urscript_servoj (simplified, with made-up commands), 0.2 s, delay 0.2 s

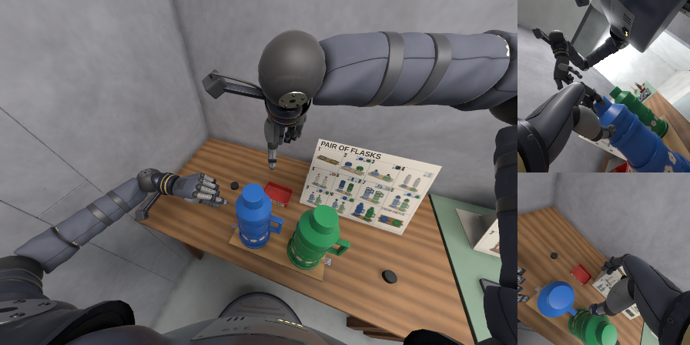R joints 113 21 -86 117 -99 98 -79, 434 -9 1209, -6 1 -100, 99 -11 -6, 75, tips 15 3 125, 24 92 126, 6 93 125, -10 40 66, -21 39 59. L joints 19 56 -34 104 149 -70 -105, 381 138 1044, -1 -82 -57, 26 55 -79, 28, tips 15 -16 125, 15 -75 125, 6 -44 75, -10 -40 66, -21 -39 59. Torso joints 774. Base. Camera 128 6 1482, 65 5 -75, 7 -100 0
right: servoj([1.9643, 0.3649, -1.4976, 2.0434, -1.7202, 1.7141, -1.3839])
right: rq_move(57)
right: set_thumb([0.015, 0.003, 0.125])
right: set_index([0.024, 0.092, 0.126])
right: set_middle([0.006, 0.093, 0.125])
right: set_ring([-0.010, 0.040, 0.066])
right: set_little([-0.021, 0.039, 0.059])
left: servoj([0.3332, 0.9810, -0.5897, 1.8141, 2.5933, -1.2149, -1.8282])
left: rq_move(180)
left: set_thumb([0.015, -0.016, 0.125])
left: set_index([0.015, -0.075, 0.125])
left: set_middle([0.006, -0.044, 0.075])
left: set_ring([-0.010, -0.040, 0.066])
left: set_little([-0.021, -0.039, 0.059])
set_torso([0.774])
set_base([0.000, 0.000, 0.0000])

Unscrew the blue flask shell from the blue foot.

right: servoj([1.8706, 0.1926, -1.6036, 2.0560, -1.7883, 1.6983, -1.1290])
right: rq_move(48)
right: set_thumb([0.015, 0.000, 0.125])
right: set_index([0.024, 0.093, 0.125])
right: set_middle([0.006, 0.094, 0.125])
right: set_little([-0.021, 0.039, 0.060])
left: servoj([0.3317, 0.9815, -0.5895, 1.8169, 2.5930, -1.2128, -1.8282])
left: rq_move(239)
left: set_thumb([0.015, -0.032, 0.125])
left: set_index([0.015, -0.061, 0.126])
left: set_middle([0.006, -0.043, 0.075])
set_base([0.000, 0.000, -0.0002])
